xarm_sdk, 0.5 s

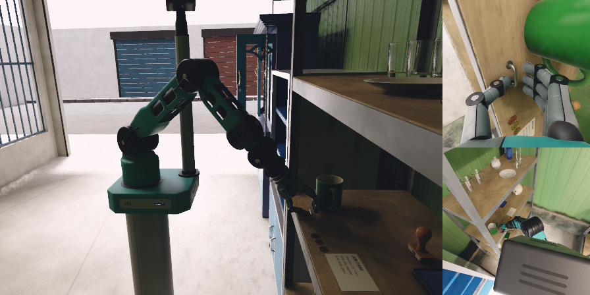R 276 592 22, 0 62 -79, 1 79 62, 16, tips 0 -15 121, 19 16 123, 0 16 123, -19 16 123. Camera 1144 401 458, -96 -7 -27, -7 100 -2
arm.set_servo_cartesian([276.0, 592.1, 21.9, 141.7, -0.4, 179.8])
arm.set_gripper_position(132)
arm.move_thumb(0.0, -15.5, 121.1)
arm.move_index(19.3, 15.8, 123.1)
arm.move_middle(0.0, 15.8, 123.1)
arm.move_ring(-19.3, 15.8, 123.1)

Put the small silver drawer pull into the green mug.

arm.set_servo_cartesian([276.2, 591.8, 9.9, 141.8, -0.4, 179.8])
arm.set_gripper_position(3)
arm.move_thumb(0.0, -5.2, 117.6)
arm.move_index(19.3, 9.1, 121.0)
arm.move_middle(0.0, 9.1, 121.0)
arm.move_ring(-19.3, 9.1, 121.0)
